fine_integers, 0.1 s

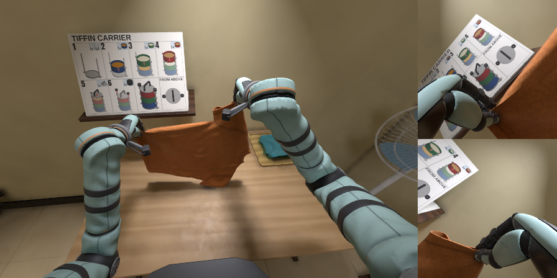R 510 -132 1241, 53 0 -85, 85 0 53, 0, tips 14 32 105, 18 41 105, 4 40 106. L 513 186 1138, 51 0 -86, -86 0 -51, 0, tips 12 -31 105, 19 -43 106, 2 -42 106. Base. Head -5 42. Camera 93 -8 1489, 72 -7 -69, -9 -100 0
51044,-13207,124147,19012,19032,5466,0,1362,3249,10480,1828,4063,10494,385,3961,10621,51251,18583,113770,-19242,19237,-5252,0,1224,-3149,10452,1898,-4299,10570,227,-4158,10562,0,0,0,-883,7333

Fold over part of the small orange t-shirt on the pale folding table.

51083,-13215,126092,19011,19018,5479,0,1385,4509,10034,1728,3460,10251,407,3424,10347,51271,18579,115720,-19247,19229,-5245,0,1525,-5272,9561,1575,-2702,9832,386,-3390,10132,23,5,0,-880,7328
